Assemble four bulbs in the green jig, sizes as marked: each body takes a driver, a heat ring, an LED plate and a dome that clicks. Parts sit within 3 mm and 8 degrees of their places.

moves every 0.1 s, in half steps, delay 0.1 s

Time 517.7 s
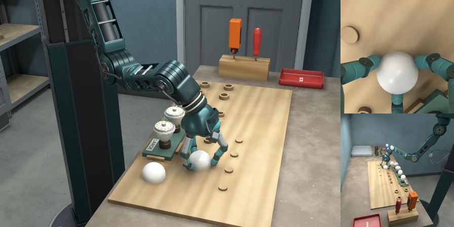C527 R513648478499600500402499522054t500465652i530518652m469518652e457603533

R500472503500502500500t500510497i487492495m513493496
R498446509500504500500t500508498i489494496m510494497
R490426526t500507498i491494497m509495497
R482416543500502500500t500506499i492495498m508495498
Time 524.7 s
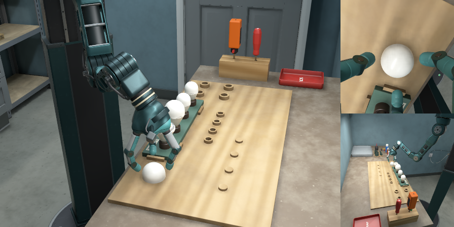C527 R483642466500600500411500545071t500456652i538522652m462522652e445605532

R500538500
R500526500t500502500i498499500m502499500
R500514500t500505500i496498500m504498500
hold
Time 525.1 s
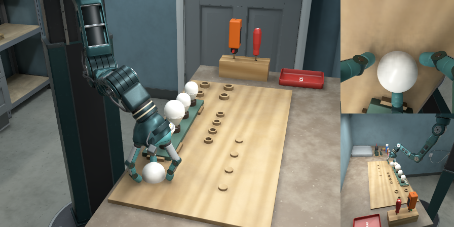C527 R483648466500600500411500545068t500458652i537521652m463521652e444606534

Rt500505500i496498500m504498500
R500500500t500505500i496498500m504498500
Ri496498500m504498500
Rt500505499i492496498m507496498
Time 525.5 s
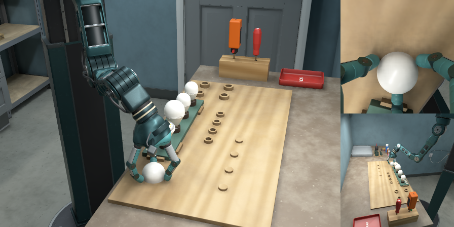C527 R483648466500600500411500545059t500463652i533519652m467519652e444606534

Rt500511497i485491495m515491495
R500498500t500515495i481489493m519489493
R500492500t500513496i484491494m517490494
R500470503t500511497i486492496m514492496
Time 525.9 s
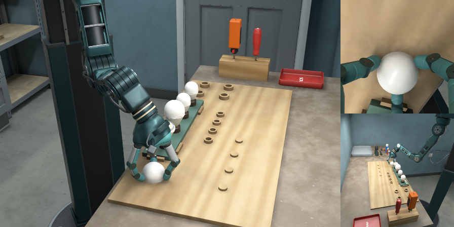C527 R483648466500600500411500545054t500466652i531518652m469518652e444606534

R503444508t500509497i488493496m513492496
R508422524500496500500t500508498i489493497m512493497
R510412542500494500500i489494497m511493497
R514420565501490501500t500507498i490494497m511494497
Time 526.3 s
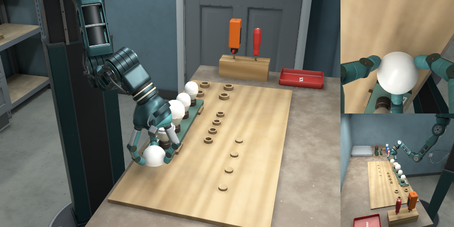C527 R485632471500600499410501543055t500465652i531518652m469518652e446606533

R519436580501486501500m510494497
R522456588501484501500i491495497
R522476588503482500500t500507498m509494497
R516498572503486500500
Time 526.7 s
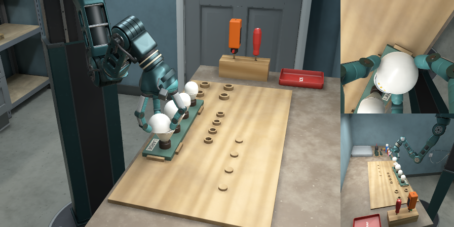C527 R489622489500600499405500532055t500465652i531518652m469518652e447607539

R512514549503490500500t500506498
R507514525
hold
Rt500508498i490494497m510494497
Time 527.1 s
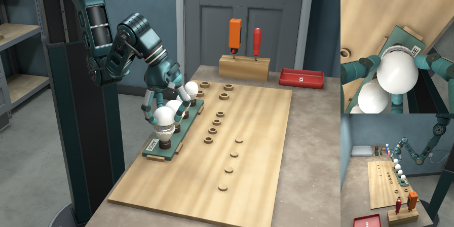C527 R490624496500600499404500528055t500465652i531518652m469518652e446609543

Rm511493497
R499502499i489493497m511493497
R499514499m511493497
R499524499i490494497m511493497
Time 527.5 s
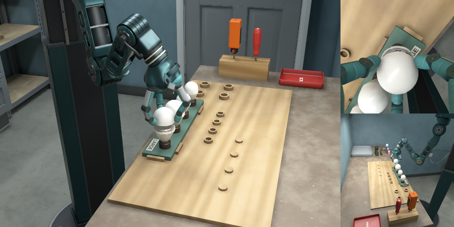C527 R490625495500600500404500528055t500465652i531518652m469518652e446609544

R500524500
R500520500
R500514500t500507498m510493497
R500510500
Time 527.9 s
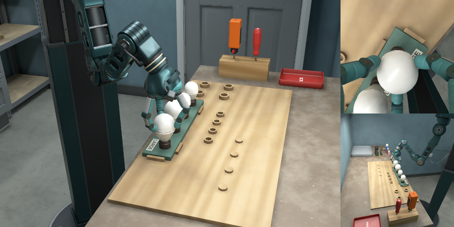C527 R490629495500600500404500528055t500465652i531518652m469518652e444610546

R500502500
R500492500
R501488499
R501486499
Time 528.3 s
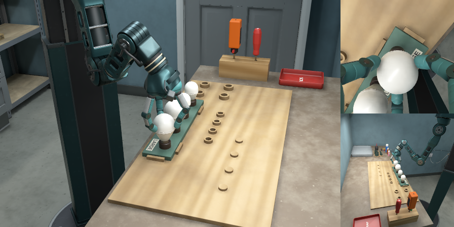C527 R490629495500600500404500528055t500465652i531518652m469518652e444610546

R500490500
hold
hold
Ri491494497m510493497
R500500500i491494497m510493497
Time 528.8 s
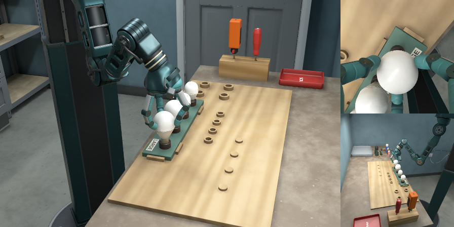C527 R490627495500600500404500528055t500465652i531518652m469518652e445609545

R500508500i491494497m509493497
R500514500t500505499i493495498m507495498
R500510500t500502500i498498500m502498500
R499504501t500499500i501500500m499500500
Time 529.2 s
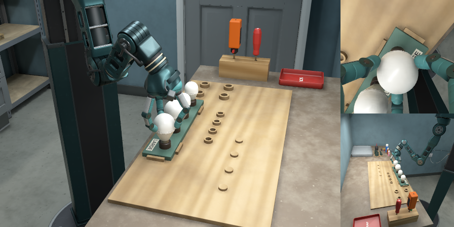C527 R490629495500600500404500528055t500465652i531518652m468518652e444610545

Rt500499500i501501500
Rt500498500i501501500m499501500
R500500500t500498500i502501500m498501500
Rt500494500i505503500m495503500
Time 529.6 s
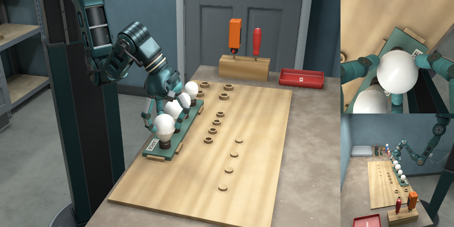C527 R490629495500600500404500528060t500462652i533519652m467519652e444610546

Rt500494500i505503500
hold
Rm498501500
Rt500499500
hold
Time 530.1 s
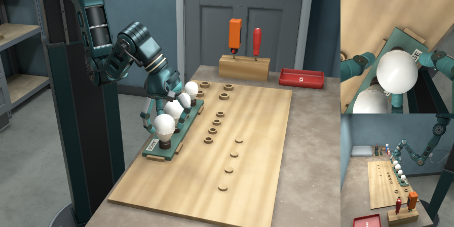C527 R490629495500600500404500528071t500456652i538522652m462522652e444610546

hold
R500496500
R500486500e501486499
R500470500e500468500
R500456500e501456499
R500446500e503454494
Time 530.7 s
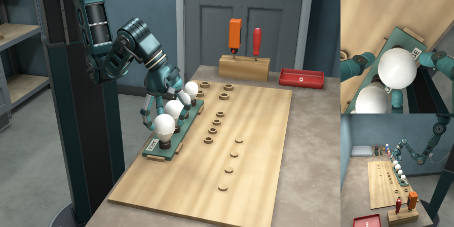C527 R490624495500600500404500528071t500456652i538522652m462522652e444604545

R500448500e504456496
R500458500e501458499
R500460500e500460500
R500460500e500460500
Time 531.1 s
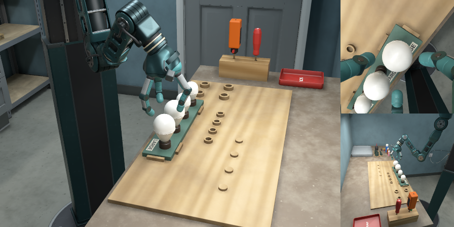C527 R490615495500600500404500528071t500456652i538522652m462522652e445597545

R500460500e500460500
R500462500e500460500
R500472500e497462506
R500486500e496474507
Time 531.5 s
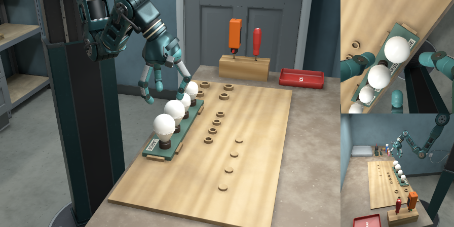C527 R490606495500600500404500528071t500456652i538522652m462522652e445588545

hold
hold
R500500500
hold
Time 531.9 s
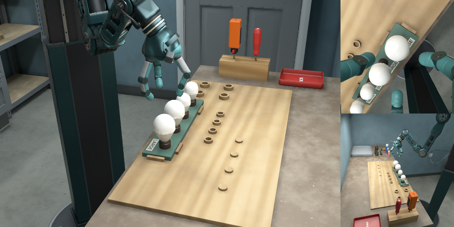C527 R490605495500600500404500528071t500456652i538522652m462522652e444585546

hold
hold
hold
hold
